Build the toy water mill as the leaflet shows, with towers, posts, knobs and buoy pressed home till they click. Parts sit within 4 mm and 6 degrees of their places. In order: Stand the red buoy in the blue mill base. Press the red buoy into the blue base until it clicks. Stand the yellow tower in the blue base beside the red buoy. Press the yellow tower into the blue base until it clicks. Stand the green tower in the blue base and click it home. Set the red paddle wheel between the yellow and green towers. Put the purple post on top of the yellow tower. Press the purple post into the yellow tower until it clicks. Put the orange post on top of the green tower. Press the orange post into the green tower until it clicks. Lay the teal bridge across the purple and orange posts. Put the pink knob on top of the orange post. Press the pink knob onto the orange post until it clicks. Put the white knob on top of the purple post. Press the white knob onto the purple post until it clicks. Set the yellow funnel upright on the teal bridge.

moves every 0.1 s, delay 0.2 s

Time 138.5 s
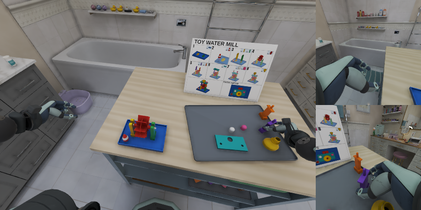C548 R627625333473571565593500538029t513510604i512567605m505536562r491534555e608532256 L419599331565567535548499412026t513488605i513434605m505464562r491466555e381595236 E512548

hold
Rt500502500i500498500
R500500500t500506500i500495500
hold
Ri500495500
Rt500504500i500496500
Ri500496500
Rt500504500i500496500
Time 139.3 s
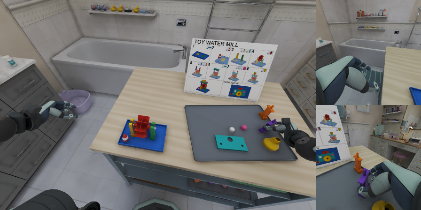C548 R627625333473571565593500538020t513516604i513562605m505536562r491534555e608532257 L419599331565567535548499412026t513488605i513434605m505464562r491466555e381595236 E512548

Rt500504500i500496500
Rt500504500i500496500
R500497499t500504500i500496500
R499487499t500504500i500496500
R495475498500499500500t500504500i500496500
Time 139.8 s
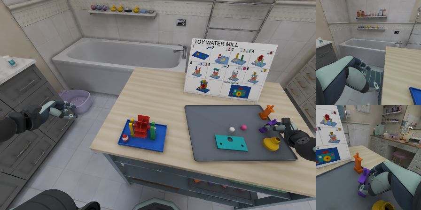C548 R627625333473571565593500538013t513521604i513557605m505536562r491534555e608532256 L419599331565567535548499412026t513488605i513434605m505464562r491466555e381595236 E512548

R480472498500496500500t500503499i500497499
R465475498500494500500t500509497i501491497m500500498r500500498
R454480499500492500500t501515495i502485495m500500497
R449483499500490500500t501516495i502485495r500500497
R448485499500489500500i503485495m500500497
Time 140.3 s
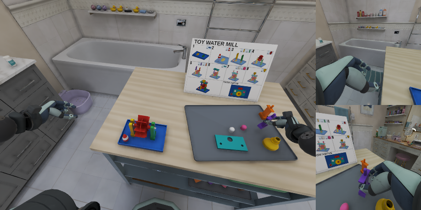C548 R614613333468571563589500545010t513523604i513555605m505536561r491534554e600521252 L419599331565567535548499412026t513488605i513434605m505464562r491466555e381595236 E512548

R448485499500489500500r500500498
R448485498500490500500t502515496m500500497r500500498
R448485498500490501500r500500498
R448484498500489501500
R448485499500489500500m500500497r500501498
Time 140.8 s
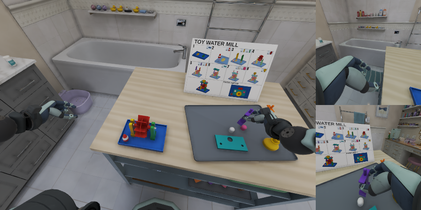C548 R587605332457571556579500561009t513524604i514555605m505536557r491534551e589513250 L419599331565567535548499412026t513488605i513434605m505464562r491466555e381594236 E512548

R448485499500490500500
R448485498500490500500
R448484498500490500500m500501498r500501498
R448484498500489500500
R448485499500489501500
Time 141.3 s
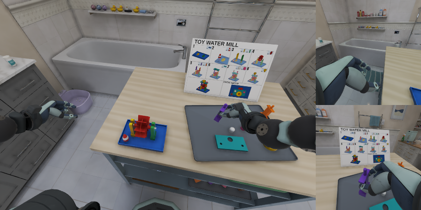C548 R559597331447571547567500575009t513524604i514555605m505537554r491535549e573506249 L419599331565567535548499413026t513488605i513434605m505464562r491466555e381594236 E512548

R448485499500490501500
R449485499500490500500
R448485498500489500500e479497493
R448484498500489500500e490498496
R449484498500490500500e495499500
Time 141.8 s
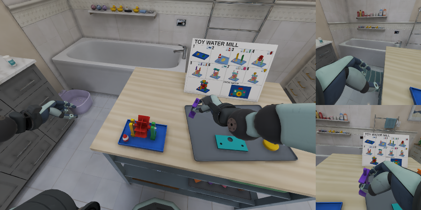C548 R531589330440571536551500586010t513524604i514555605m505537553r491536547e558503245 L419599331565567535548499413026t513488605i513434605m505464562r491466555e382594236 E512548

R449485498500490501500e501501505
R448486498500490501500t503515496e507504512
R448485499500490500500e509506518
R448484499501490500500e507508522
R448485498501489501500e503510525
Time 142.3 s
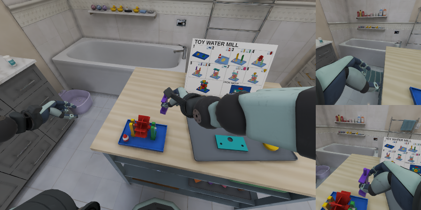C548 R503582329434571524535501594010t514524604i514555605m505537553r491536547e559505249 L419599331565567535548499412026t513488605i513434605m505464562r491466555e381594236 E512548

R449488498500489501500e498512528
R454503499500491500500e487514528
R462521499500493500500e478515527
R478535498
R493539499500498501500
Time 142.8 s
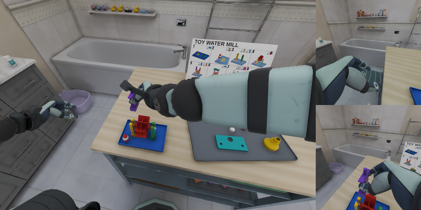C548 R478581328431571512518501598010t514524604i514555605m505537553r491536547e555511262 L419599331565567535548499413026t513488605i513434605m505464562r491466555e381594236 E512548

R501534499
R502524499
R502512498
hold
hold
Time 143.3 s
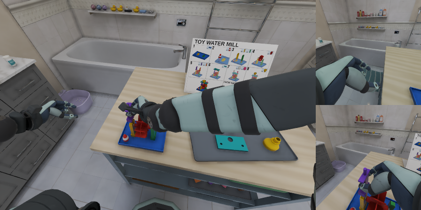C548 R476596328430571511516501599010t514524604i514555605m505537553r491536547e550516270 L419599331565567535548499412026t513488605i513434605m505464562r491466555e381594236 E512548

R501499499
hold
hold
hold
hold
hold
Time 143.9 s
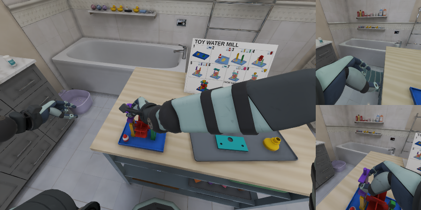C548 R476596328430571511517501599010t514524604i514555605m505537553r491536547e550516270 L419599331565567535548499412026t513488605i513434605m505464562r491466555e382594236 E512548

R501501497501500499500
R501503495501501499500
R501505496
R501505498
R501505499
R501505499
R501507499
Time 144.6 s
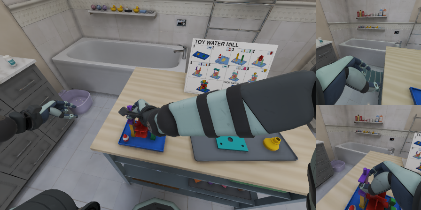C548 R476598327431571512517500598010t514524604i514555605m505537553r491536547e548517271 L419599331565567535548499412026t513488605i513434605m505464562r491466555e382594236 E512548

R501509498
R501507498
R501502499
hold
hold
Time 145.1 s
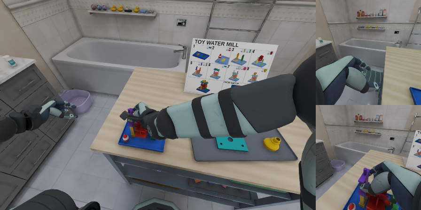C548 R476602327431571512517500598010t514524604i514555605m505537553r491536547e547519273 L419599331565567535548499412026t513488605i513434605m505464562r491466555e382594236 E512548

R501500499t502512497i501488497
R501501499t500504499i500496499
R501501499t500499500i500501500
hold
Rt500499500i500501500
